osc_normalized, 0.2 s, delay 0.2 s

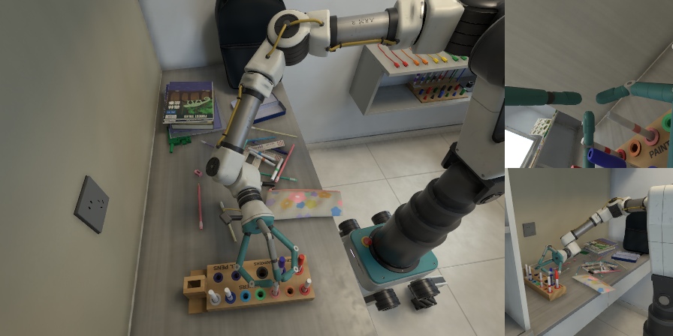R 555 147 145, -7 100 -3, 2 -3 -100, 21, tips 0 -17 168, 15 8 168, -15 8 167. Base. Camera 622 250 697, -12 -60 -79, -97 23 -3

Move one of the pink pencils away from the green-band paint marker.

[0.005, -0.195, 0.009, -0.071, 0.083, -0.274, 0.63, 0.000, -0.031, 0.000, 0.025, 0.016, 0.000, -0.030, 0.017, 0.000, 0.000, 0.000, 0.000]
